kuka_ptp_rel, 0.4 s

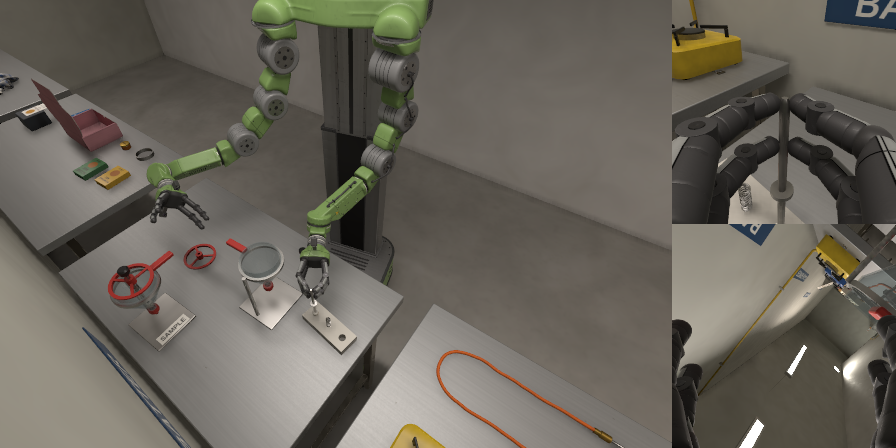R joints 37 19 18 53 -127 113 -77, 617 -291 307, 58 82 0, -62 44 -65, 126, tips 19 -74 147, 18 74 147, -18 74 147, -18 -74 147. L joints -22 -15 33 61 77 49 -5, 629 152 179, 93 34 -13, 34 -94 1, 5, tips 19 11 147, 18 -11 147, -18 -11 148, -18 11 147. Torso joints 769. Base. Camera 1113 478 1073, -62 -30 -73, -40 92 -4

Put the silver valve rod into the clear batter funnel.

L: PTP_REL {A1 -0.04, A2 -0.40, A3 0.62, A4 0.32, A5 0.58, A6 0.05, A7 -0.81}
L: GRIP(0.0)
L: SET_thumb({thumb_x 0.0, thumb_y -4.6, thumb_z -3.2})
L: SET_index({index_x 0.0, index_y 6.4, index_z -5.2})
L: SET_middle({middle_x 0.0, middle_y 7.0, middle_z -5.6})
L: SET_ring({ring_x 0.0, ring_y -5.7, ring_z -5.1})
